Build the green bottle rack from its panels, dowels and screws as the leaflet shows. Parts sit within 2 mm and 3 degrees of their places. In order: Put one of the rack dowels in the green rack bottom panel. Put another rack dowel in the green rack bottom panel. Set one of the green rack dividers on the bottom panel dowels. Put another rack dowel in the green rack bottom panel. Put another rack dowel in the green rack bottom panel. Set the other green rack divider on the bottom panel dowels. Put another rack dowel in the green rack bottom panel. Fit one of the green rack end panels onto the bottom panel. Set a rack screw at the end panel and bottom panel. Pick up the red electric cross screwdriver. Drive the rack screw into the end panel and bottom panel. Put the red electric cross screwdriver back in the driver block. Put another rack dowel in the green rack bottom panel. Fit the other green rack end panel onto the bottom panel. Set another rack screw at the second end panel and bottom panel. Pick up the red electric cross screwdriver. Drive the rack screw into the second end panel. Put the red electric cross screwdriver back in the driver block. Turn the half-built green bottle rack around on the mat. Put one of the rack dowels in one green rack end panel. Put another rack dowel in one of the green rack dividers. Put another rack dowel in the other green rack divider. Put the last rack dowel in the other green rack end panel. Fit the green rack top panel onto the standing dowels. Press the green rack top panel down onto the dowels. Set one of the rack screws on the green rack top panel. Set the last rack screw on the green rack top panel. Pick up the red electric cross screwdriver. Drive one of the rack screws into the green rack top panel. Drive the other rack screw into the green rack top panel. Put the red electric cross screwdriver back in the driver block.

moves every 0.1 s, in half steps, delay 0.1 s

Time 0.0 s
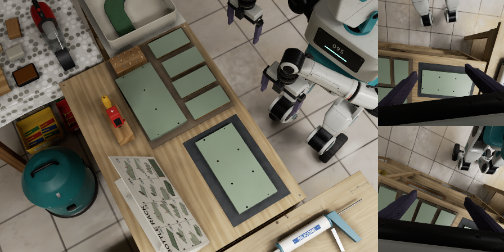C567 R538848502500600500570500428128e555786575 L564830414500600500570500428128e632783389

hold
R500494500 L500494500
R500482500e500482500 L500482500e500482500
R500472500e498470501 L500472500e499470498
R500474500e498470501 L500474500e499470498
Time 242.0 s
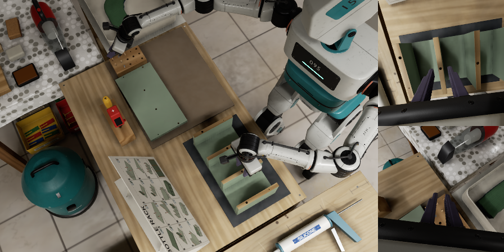C567 R395877499450586512524501597020e499817520 L532872363500600500452500588037e606811350

R494540516501504498500
R498516507
hold
hold
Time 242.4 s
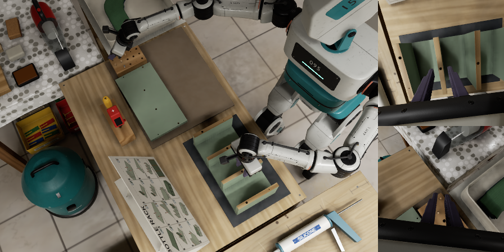C567 R394885502452587513526500596020e498821515 L533872363500600500452500587037e606812350

hold
L500518500
L498538501500498500500
L499552498
L499556498
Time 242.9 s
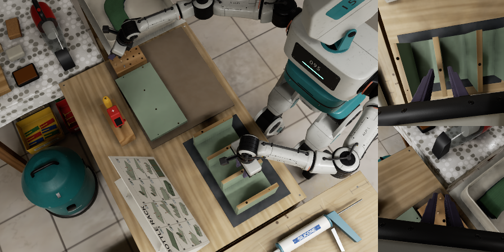C567 R394885502452586513526500596020e498821515 L532876363500600500451500587037e606814350

L500550500
L500538500
L500520500
hold
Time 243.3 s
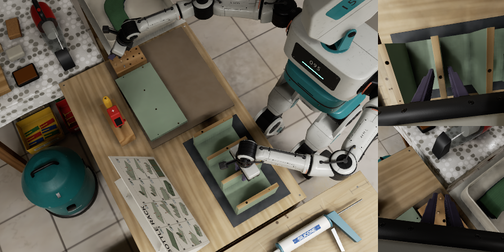C567 R394885502452586513526500596020e498821515 L532887363500600500451500587037e606819349

hold
L500498500500500500463
hold
hold
hold
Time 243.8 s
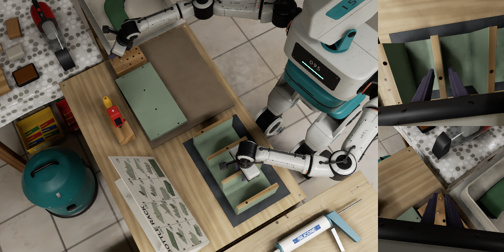C567 R394885502452586513526500596020e498821515 L532887363500600500451500587027e606820349

hold
hold
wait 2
L501482502500494500500e501482498
L504466505500484500500
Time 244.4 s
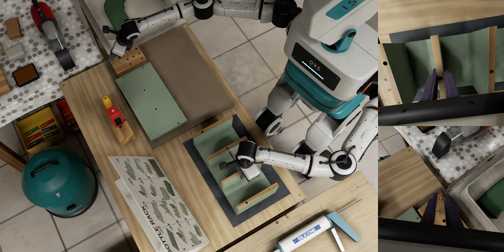C567 R394885502452586513526500596020e498821515 L532887363500600500451500587015e606820349

L510464512500462500500
L516476525503444503500
L520480525504436505500
L518482526504436505500
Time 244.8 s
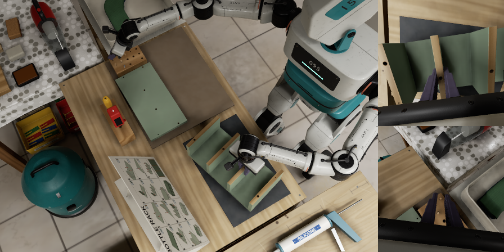C567 R394885502452587514526500596020e498822516 L536884366502600498424503565016e607817349

L513486530504436505500
L510490533505436503500e508500493
L507490529503436503500e507498496
L503490530502436506500e505498496
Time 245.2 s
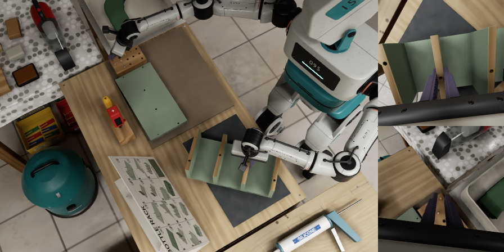C567 R394885502452586514526500596020e498821516 L539883372502600500402502520016e608817348

L499492532502436506500e497496503
L493490533502438506500e495494504
L490490530500438506500e491498505
Re500494500 L486490529500436506500e488496510
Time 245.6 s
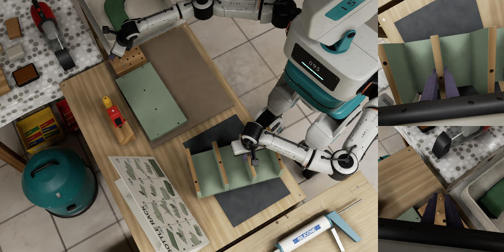C567 R394885502452587514526500596020e498822516 L538883379502600501405502470016e607817349

L485492527500436506500e484498511
L482492524497438505500e483496513
L477488519495436506500e478494517
L476492518497436505500e479488521
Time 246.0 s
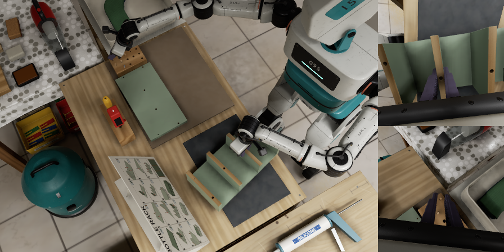C567 R394885502452586514526500596020e498821515 L535883385501600501432501427016e603817352

L473492514497436505500
L472490510495436504500
L469488509495438504500
L470490505495438504500
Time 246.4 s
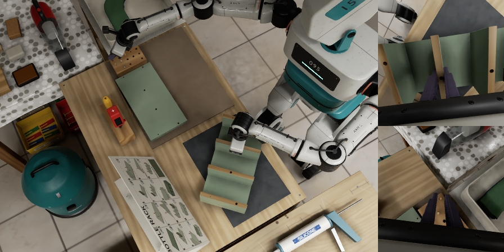C567 R394885502452586514526500596020e498821516 L529883388500600501477501403016e598816356

L470492498494436502500
L470492496494436502500e475492528
L472494496496438501500e476496526
Re500496500 L475498493496446499500e481498527
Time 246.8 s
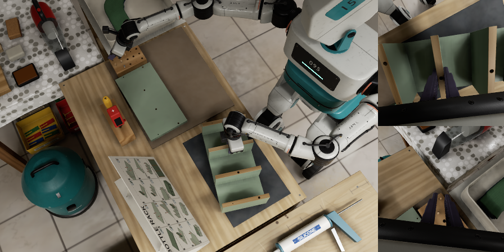C567 R394885502452586514526500596020e498821516 L522883388499600500527501404016e594817361

L486512494496466499500e483502520
L495522497494488500500e491508511
L499512498495498497500e495504510
Re499506498 L502500499e497500503
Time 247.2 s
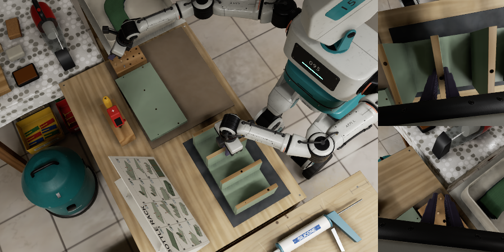C567 R394885502452586514526500596020e498821515 L518887387500600499548499412016e591819365

Le500496500
hold
hold
hold
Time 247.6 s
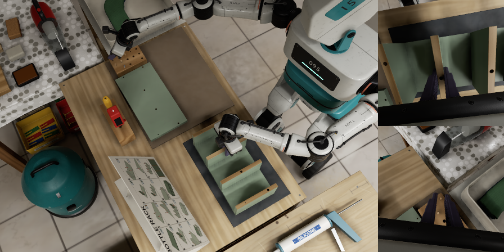C567 R394885502452587513526500596020e498822516 L518887387500600499548500412015e591819366

L502504501502498499521
hold
L502504501500498500500
hold
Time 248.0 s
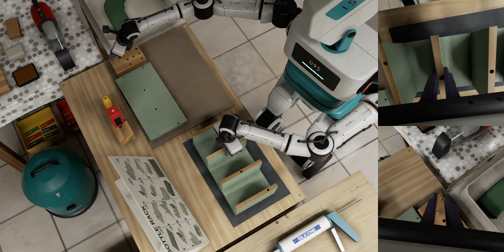C567 R394885502452586513526500596020e498821516 L518887387500600500548500412021e591819366

hold
L502502499
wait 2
R499502498
R494516500
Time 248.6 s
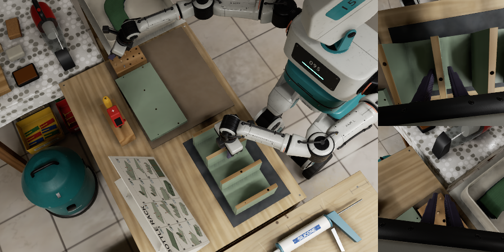C567 R394885502452586513526500596020e498822516 L519888387500600500549500413036e591819365

R488532503
R488538503
R494532500
R498518501
